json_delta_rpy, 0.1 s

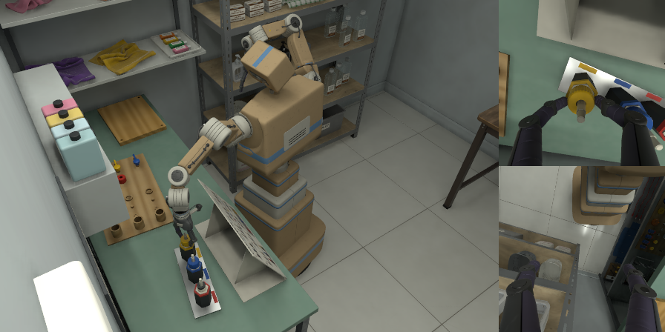R 314 -146 238, 0 0 -100, 0 100 0, 126, tips 0 -74 146, 0 74 147. L -130 697 120, 1 0 -100, -100 1 -1, 39, tips 0 27 146, 0 -29 147. Base. Camera -976 1237 1400, 50 -53 -68, -73 -68 -1

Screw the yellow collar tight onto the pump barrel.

{"left": {"rotation": {"roll": 0.0, "pitch": 0.0, "yaw": -0.9}, "grip": 0.17, "thumb": {"thumb_x": 0.0, "thumb_y": -8.5, "thumb_z": -2.9}, "index": {"index_x": 0.0, "index_y": 12.6, "index_z": -4.4}}}
